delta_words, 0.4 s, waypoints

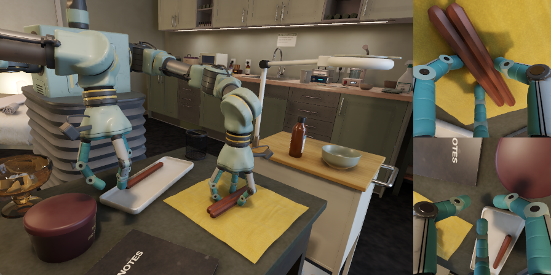R -172 244 437, 15 98 -14, -71 21 67, 37, tips 0 -27 146, 23 13 146, -23 13 146. L 86 345 559, 0 100 1, 73 0 -69, 49, tips 0 26 146, 29 -21 148, -29 -21 148. Base. Camera 1114, 2 31 95, 100 -5 0

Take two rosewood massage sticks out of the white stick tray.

R right 0 open 1t500500500i500500500m500500500 L right 0 open 14t500507499i506496500m494496500 B500500500
